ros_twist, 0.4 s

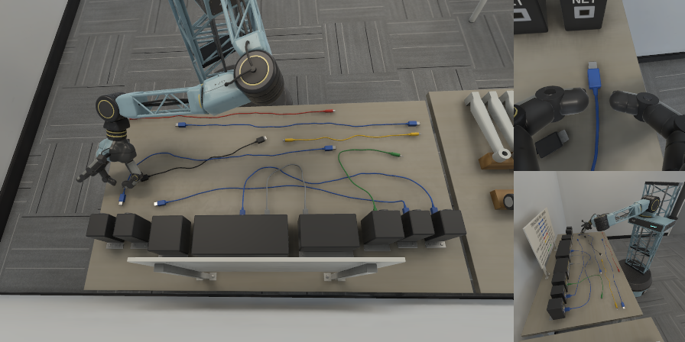R 415 -670 50, 46 -53 -71, -69 -72 9, 20, tips 0 -23 158, 30 122 159, 0 21 160, -30 118 163. Base. Camera 992 -383 976, -36 14 -92, 53 85 -7

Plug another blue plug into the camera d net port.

twist: {linear: {x: -0.009, y: 0.009, z: 0.006}, angular: {x: 0.05, y: 0.04, z: 0.03}}
gripper: {position: 0.020}
thumb: {thumb_x: 0.000, thumb_y: 0.000, thumb_z: 0.000}
index: {index_x: 0.000, index_y: 0.000, index_z: 0.000}
middle: {middle_x: 0.000, middle_y: 0.000, middle_z: 0.000}
ring: {ring_x: 0.000, ring_y: 0.005, ring_z: -0.003}
cmd_vel: {linear: {x: 0.000, y: 0.000}, angular: {z: 0.000}}
